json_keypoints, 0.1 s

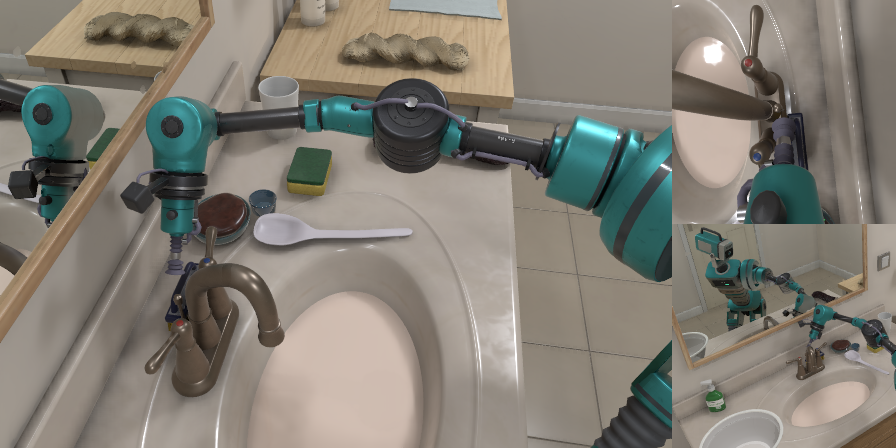R 547 -517 937, 39 40 -83, 77 -64 5, 40. Camera 686 26 1522, -42 -59 -69, -81 58 0
{"arm": {"points": [499.6, -565.5, 1036.5, 523.4, -498.1, 935.5, 569.7, -536.2, 938.8]}}

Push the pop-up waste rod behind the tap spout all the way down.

{"arm": {"points": [501.9, -563.4, 1033.7, 526.0, -496.1, 932.8, 572.1, -534.3, 936.2]}}
